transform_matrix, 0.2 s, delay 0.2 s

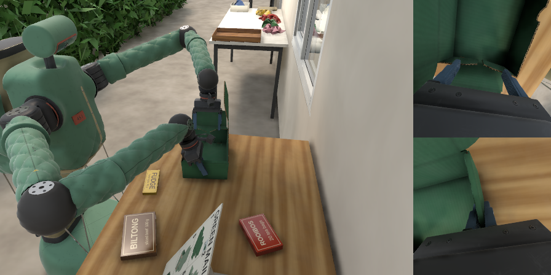R 710 -166 38, 39 4 -92, 11 -99 0, 11. L 678 79 87, 2 -18 -98, -100 -10 0, 94. Base. Camera 868 -1055 753, -14 83 -53, 99 17 0
right matrix: 0.914 0.105 0.392 0.710 0.096 -0.994 0.043 -0.166 0.395 -0.001 -0.919 0.038; gripper: 0.011
left matrix: 0.096 -0.995 0.016 0.678 -0.979 -0.097 -0.179 0.079 0.180 0.001 -0.984 0.087; gripper: 0.094
base: 0.000 0.000 0.000

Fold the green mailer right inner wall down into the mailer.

right matrix: 0.887 0.108 0.449 0.709 0.092 -0.994 0.057 -0.170 0.453 -0.009 -0.892 0.015; gripper: 0.009
left matrix: 0.095 -0.995 0.018 0.679 -0.980 -0.097 -0.173 0.078 0.174 -0.002 -0.985 0.079
base: 0.000 0.000 0.001
